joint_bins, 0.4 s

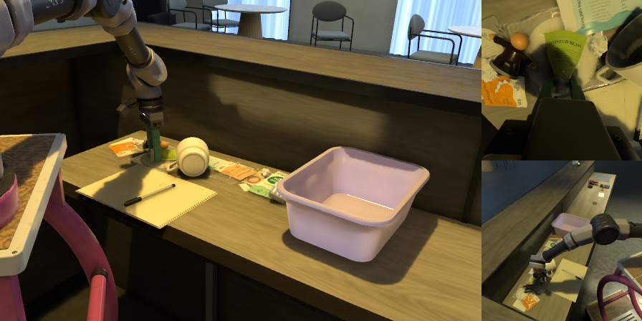R joints -69 78 1 53 -19 55 37, 497 611 22, 5 2 -100, 34 -94 0, 27. Camera 461 -627 539, 21 89 -40, 98 -21 4

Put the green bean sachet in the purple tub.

128 127 128 130 129 125 129 68
